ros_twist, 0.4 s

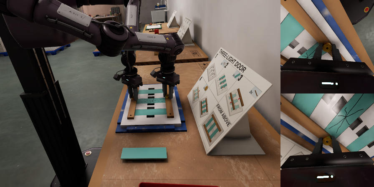R 524 33 45, 0 0 -100, -71 71 0, 27. L 346 36 45, 0 0 -100, -71 70 0, 27. Base. Camera 465 -772 489, -9 88 -46, 99 5 -9

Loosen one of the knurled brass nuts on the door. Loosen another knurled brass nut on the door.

right_twist: {linear: {x: -0.002, y: 0.000, z: 0.000}, angular: {x: 0.00, y: -0.02, z: 2.18}}
right_gripper: {position: 0.014}
left_twist: {linear: {x: 0.001, y: 0.001, z: 0.000}, angular: {x: -0.01, y: -0.01, z: 2.17}}
left_gripper: {position: 0.014}
cmd_vel: {linear: {x: 0.000, y: 0.000}, angular: {z: 0.000}}
